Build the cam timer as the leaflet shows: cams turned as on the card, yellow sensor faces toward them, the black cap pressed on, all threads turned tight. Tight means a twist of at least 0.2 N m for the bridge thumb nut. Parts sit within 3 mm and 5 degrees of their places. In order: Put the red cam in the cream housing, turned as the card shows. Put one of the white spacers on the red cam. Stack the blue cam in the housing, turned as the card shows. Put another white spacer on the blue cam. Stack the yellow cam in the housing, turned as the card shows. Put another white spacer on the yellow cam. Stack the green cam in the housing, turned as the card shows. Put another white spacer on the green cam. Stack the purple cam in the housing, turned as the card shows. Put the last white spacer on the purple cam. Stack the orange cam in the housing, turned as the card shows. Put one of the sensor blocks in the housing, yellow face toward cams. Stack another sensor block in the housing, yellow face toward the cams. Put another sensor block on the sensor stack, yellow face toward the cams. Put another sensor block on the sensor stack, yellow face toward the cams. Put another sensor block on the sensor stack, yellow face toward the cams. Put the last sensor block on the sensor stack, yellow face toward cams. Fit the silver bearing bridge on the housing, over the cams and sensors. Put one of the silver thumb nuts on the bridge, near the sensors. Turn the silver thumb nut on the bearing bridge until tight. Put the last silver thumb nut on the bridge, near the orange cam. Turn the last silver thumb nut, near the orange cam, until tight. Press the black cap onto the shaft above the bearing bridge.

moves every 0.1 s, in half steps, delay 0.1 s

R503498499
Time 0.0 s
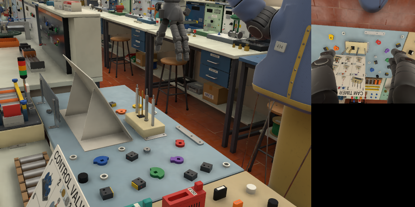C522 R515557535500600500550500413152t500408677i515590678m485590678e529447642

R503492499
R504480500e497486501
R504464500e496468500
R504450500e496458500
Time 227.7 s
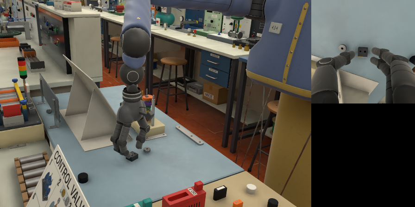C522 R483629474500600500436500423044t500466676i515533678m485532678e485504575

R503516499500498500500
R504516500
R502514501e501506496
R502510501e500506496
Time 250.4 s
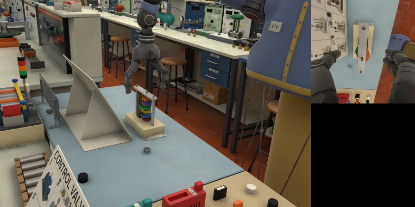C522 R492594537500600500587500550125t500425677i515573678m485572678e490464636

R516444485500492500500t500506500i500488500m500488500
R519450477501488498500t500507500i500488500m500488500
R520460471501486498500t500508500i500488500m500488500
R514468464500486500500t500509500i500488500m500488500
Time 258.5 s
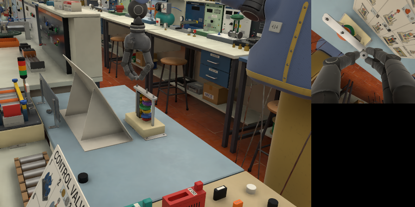C522 R483588552500600499407500536013t500480676i515516678m485516678e495463653

hold
hold
hold
R502502501
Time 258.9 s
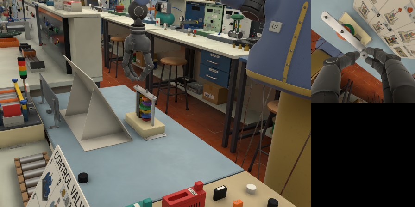C522 R483588553500600500407500536013t500480676i515516678m485516678e494464653

R503508499
R503510499e496506499
R503508499e497504497
R503506499
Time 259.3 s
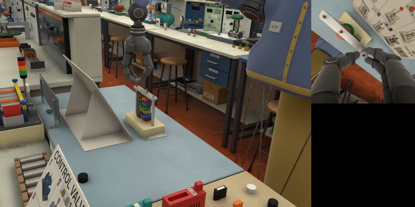C522 R483590553500600500407500536013t500480676i515516678m485516678e494464652

R504508500
R504506501
R502506501
R503506499
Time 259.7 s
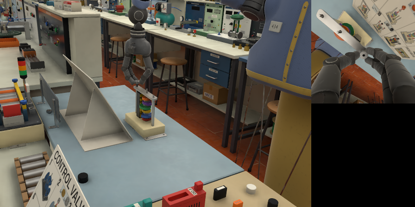C522 R483592553500600500407500536013t500480676i515516678m485516678e493465652

R504504500
hold
hold
R503498499500534500500
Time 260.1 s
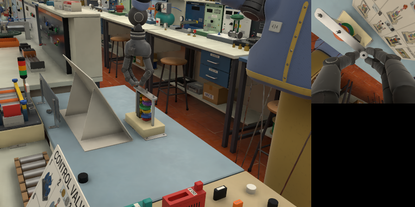C522 R483594552500600500407500536013t500480676i515516678m485515677e493466652

R503498499500570500500i500491496m500492497e496514505
R503498499500588500500
R503498497500594500500
R503498497500596500500e496516505
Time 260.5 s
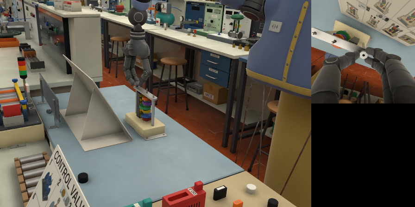C522 R483594552500600500424500565013t500480676i515516677m485515677e492468652

R503498497502596501500
R501498496501598503500
R501498496499598502500e495518507
R501498498500596500500
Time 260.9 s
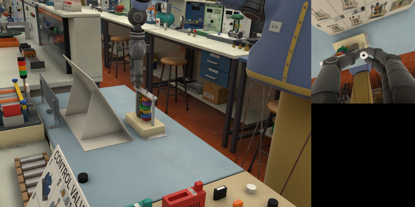C522 R483594552500600500495500600013t500480676i515516677m485515677e492471653

R501498498500596500500
R501498498500598500500e498516506
R500498500499598502500
R500498500501596503500
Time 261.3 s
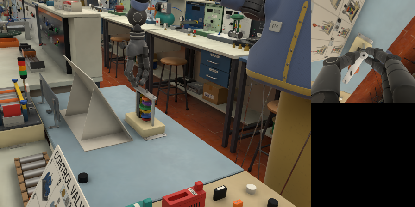C522 R482594552500600500563500577013t500480676i515516677m485515677e491473654

R502498501502596501500e496516505
R502498501500598500500
R502498501500598500500e498514506
R502498501500598500500
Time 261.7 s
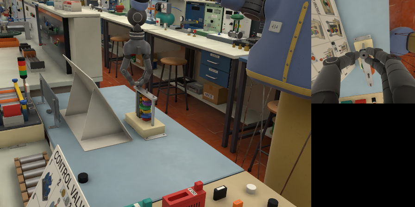C522 R482594552500600500599500515013t500480676i515516677m485515677e490477655

R504498501502596501500
R504498501502596501500e498514506
R504498501502596501500
R506498502500594500500e499514508
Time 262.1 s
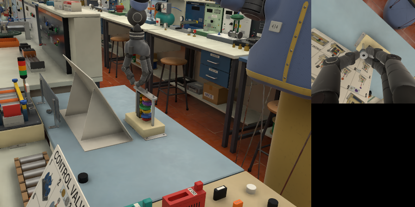C522 R482594553500600500584500445013t500480676i515516677m485515677e490479656

R506498502499592502500
R506498502502594501500
R506498500502594501500e497512503
R506498500500592500500
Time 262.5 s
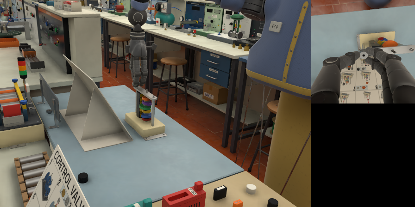C522 R482594553500600500527500404013t500480676i515516677m485515677e489482657

R506498500500592500500e500510506
R506498500500594500500
R507498498500594500500
R507498498500592500500e498512499
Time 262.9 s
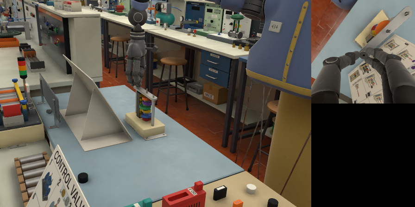C522 R483594553500600500458500409013t500480676i515516677m485515677e489483657

R507498498502590501500
R508498497502590501500e500492496
R505498498500566500500e504478495
R505498498500530500500
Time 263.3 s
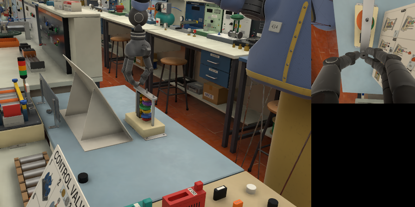C522 R483594553499600500410500457012t500481676i515516677m485515677e489483657

hold
hold
R503498499500500500500
hold
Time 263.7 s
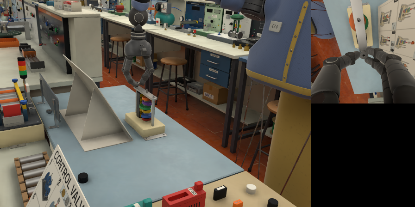C522 R483594553499600500405500470012t500480676i515516677m485515677e489481656

hold
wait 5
R504498500500498500500t500510496i500492497e502496501
R505498498500496500500t500504499i500496499m500496499e503488503
R505496498500496500500t500499500i500501500m500501500e504484501
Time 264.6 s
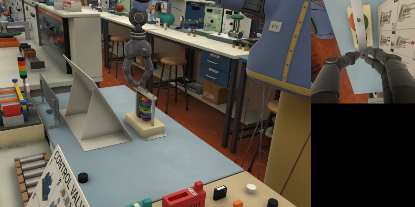C522 R483594553499600500405500469012t500481676i515516677m485515677e489480656

R505494498500492500500t500498500i500502500m500502500e504484500
R504494500500466500500t500497500i500503500m500503500e504488501
R504496500501436498500t500496500i500503500m500504500
R502496501501418498500t500496500i500505500m500506500e502492501
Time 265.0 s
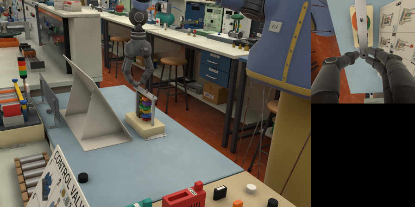C522 R483594553499600500409500458017t500478676i515519678m485518678e490476655

R502498501500408500500i500505500m500507500
R502496501498406499500m500505500e504492506
R502498501500404500500m500502500
R500496500500404500500e503490499
